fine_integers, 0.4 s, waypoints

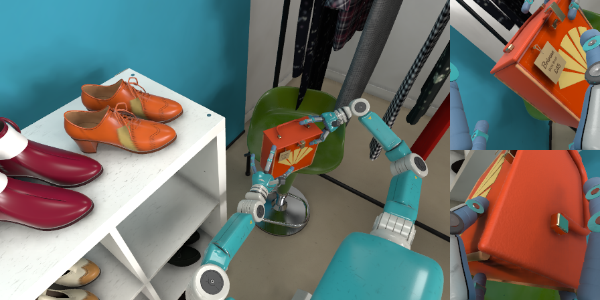R 503 -509 55, 59 65 -48, 77 -63 9, 88, tips 0 -53 124, 75 0 122, 0 48 124, -77 0 121. L 526 -281 68, 24 -97 1, -97 -24 0, 126, tips 0 73 123, 94 0 111, 0 -73 123, -93 0 111. Camera 237 348 898, 42 -52 -75, -79 -62 -1
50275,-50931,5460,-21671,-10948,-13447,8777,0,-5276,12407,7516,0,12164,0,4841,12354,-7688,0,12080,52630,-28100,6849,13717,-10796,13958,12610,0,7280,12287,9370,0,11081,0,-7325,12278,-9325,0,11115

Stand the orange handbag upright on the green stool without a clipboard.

49249,-52934,5654,-23755,-8340,-14489,7325,0,-2363,11895,7484,0,12178,0,993,11293,-7544,0,12146,50503,-22610,8999,15160,-11328,13441,12610,0,7272,12291,9670,0,10791,0,-7310,12286,-9524,0,10916
